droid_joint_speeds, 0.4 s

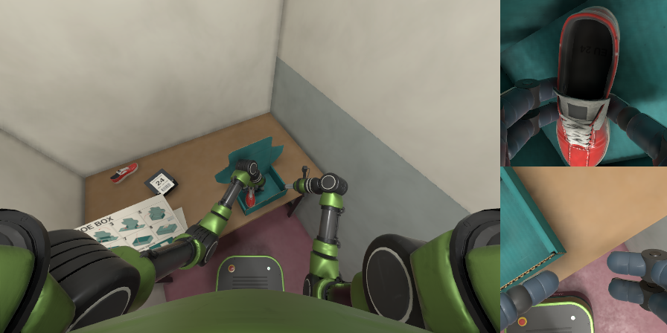R joints 14 -10 121 44 -96 76, 470 -229 144, 42 -2 -91, 1 -100 2, 35, tips 0 -27 129, 12 25 131, -12 25 131. L joints -26 13 81 26 -83 112, 497 -7 37, 1 21 -98, -7 -97 -21, 28, tips 0 22 145, 12 -23 146, -12 -24 146. Torso joints 700. Base. Head 0 57. Camera 103 -1 892, 54 0 -84, 0 -100 0

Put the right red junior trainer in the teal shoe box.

[0.00, 0.00, 0.00, 0.00, 0.00, 0.00, 0.72, 0.000, 0.000, 0.000, 0.000, 0.000, 0.000, 0.000, 0.000, 0.000, 0.00, -0.01, 0.01, 0.00, 0.00, 0.00, 1.00, 0.000, 0.028, 0.014, 0.000, -0.030, 0.012, 0.000, -0.025, 0.011, 0.000, 0.000, 0.000, 0.000, 0.00, 0.00]
